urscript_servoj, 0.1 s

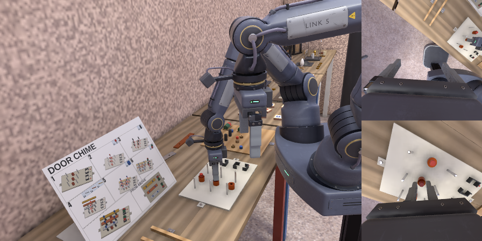R joints -40 56 -24 108 4 27 20, 407 -43 42, -1 0 -100, 1 -100 0, 23. L joints -11 -4 -10 102 -21 83 3, 350 304 358, 0 0 -100, 0 -100 0, 110. Torso joints 584. Base. Camera 464 883 651, 5 -92 -38, -100 -2 -9
servoj([-0.6981, 0.9852, -0.4176, 1.8847, 0.0696, 0.4695, 0.3575]) # right
rq_move(201) # right
servoj([-0.1849, -0.0631, -0.1756, 1.7727, -0.3642, 1.4436, 0.0588]) # left
rq_move(0) # left
set_torso([0.584])
set_base([0.000, 0.000, 0.0000])

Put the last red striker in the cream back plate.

servoj([-0.7317, 0.9063, -0.4415, 1.9042, 0.0559, 0.5340, 0.3631]) # right
set_base([0.000, 0.000, 0.0001])
